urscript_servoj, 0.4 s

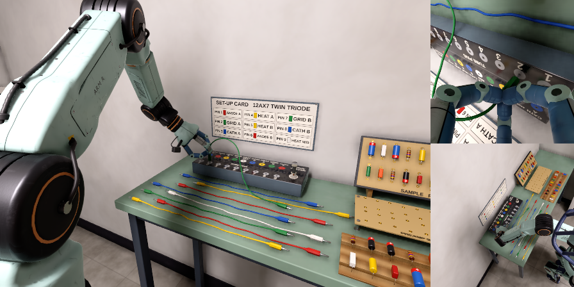R joints -37 41 87 -65 57 6, 554 218 90, 50 -49 -71, 37 87 -33, 0, tips 0 -7 133, 6 4 131, -6 7 134. Torso joints 231. Base. Camera -65 -344 428, 71 61 -34, 64 -76 -3
servoj([-0.6411, 0.7173, 1.5219, -1.1281, 0.9972, 0.1032])
rq_move(255)
set_thumb([0.000, -0.007, 0.133])
set_index([0.006, 0.004, 0.131])
set_middle([-0.006, 0.007, 0.134])
set_torso([0.231])
set_base([0.000, 0.000, 0.0000])

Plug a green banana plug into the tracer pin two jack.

servoj([-0.5646, 0.6780, 1.4650, -0.8030, 0.8955, -0.2597])
set_thumb([0.000, 0.004, 0.125])
set_index([-0.004, -0.002, 0.122])
set_middle([0.008, -0.005, 0.120])
set_base([0.000, 0.000, 0.0001])
